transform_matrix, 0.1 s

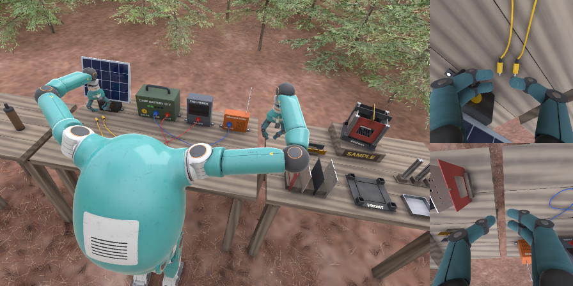R 358 -513 249, 1 0 -100, 1 100 0, 20, tips 0 -19 145, 12 18 147, -12 18 147. L 577 468 66, -1 0 -100, -72 69 0, 24, tips 0 21 130, 12 -20 131, -12 -20 130. Base. Camera -497 -318 950, 73 5 -68, 14 -99 8
right matrix: -1.000 0.011 0.006 0.358 0.011 1.000 0.001 -0.513 -0.006 0.001 -1.000 0.249; gripper: 0.020; thumb: 0.000 -0.019 0.145; index: 0.012 0.018 0.147; middle: -0.012 0.018 0.147
left matrix: -0.689 -0.725 -0.006 0.577 -0.725 0.689 0.000 0.468 0.004 0.004 -1.000 0.066; gripper: 0.024; thumb: 0.000 0.021 0.130; index: 0.012 -0.020 0.131; middle: -0.012 -0.020 0.130
base: 0.000 0.000 0.000

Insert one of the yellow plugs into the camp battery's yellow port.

left matrix: -0.689 -0.724 -0.046 0.575 -0.725 0.688 0.039 0.466 0.004 0.060 -0.998 0.045; index: 0.012 -0.020 0.130; middle: -0.012 -0.020 0.131
